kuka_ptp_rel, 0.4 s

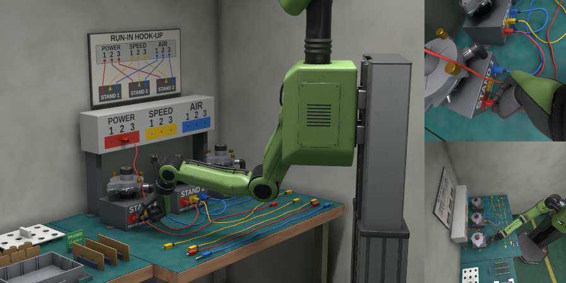R joints 16 18 85 -78 141, 589 -348 48, 78 13 -62, -38 -69 -62, 0, tips 13 41 122, 15 62 125, 7 45 63, -10 43 56. Torso joints 713. Base. Camera 71 1637 733, 14 -97 -21, -99 -14 -1

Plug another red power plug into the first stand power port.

PTP_REL {A1 1.13, A2 -0.06, A3 -1.23, A4 0.15, A5 -0.35}
